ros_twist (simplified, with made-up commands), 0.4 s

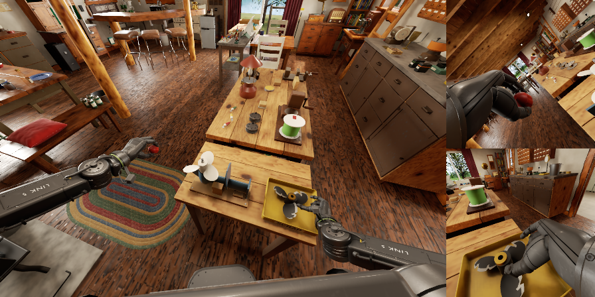R 357 -369 118, 65 27 -71, 38 -92 0, 42, tips 13 2 105, 13 76 105, 5 36 62, -9 33 56, -18 33 50. L 556 233 272, 54 -29 -79, -70 37 -61, 25, tips 13 -20 104, 20 -57 105, 5 -57 105, -8 -36 47, -18 -35 43. Base. Camera 139 -15 714, 67 -5 -74, -8 -100 0

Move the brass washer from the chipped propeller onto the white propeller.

right_twist: {linear: {x: 0.056, y: 0.031, z: -0.055}, angular: {x: 0.00, y: 0.00, z: 0.00}}
right_gripper: {position: 0.030}
right_thumb: {thumb_x: 0.000, thumb_y: 0.025, thumb_z: 0.000}
right_index: {index_x: 0.000, index_y: -0.015, index_z: 0.000}
right_middle: {middle_x: 0.000, middle_y: 0.000, middle_z: 0.000}
right_ring: {ring_x: 0.000, ring_y: 0.000, ring_z: 0.000}
right_little: {little_x: 0.000, little_y: 0.000, little_z: 0.000}
left_twist: {linear: {x: 0.000, y: 0.000, z: 0.000}, angular: {x: 0.00, y: 0.00, z: 0.00}}
left_gripper: {position: 0.010}
left_thumb: {thumb_x: 0.000, thumb_y: 0.000, thumb_z: 0.000}
left_index: {index_x: 0.000, index_y: 0.000, index_z: 0.000}
left_middle: {middle_x: 0.000, middle_y: 0.000, middle_z: 0.000}
left_ring: {ring_x: 0.000, ring_y: 0.000, ring_z: 0.000}
left_little: {little_x: 0.000, little_y: 0.000, little_z: 0.000}
cmd_vel: {linear: {x: 0.000, y: 0.000}, angular: {z: 0.000}}
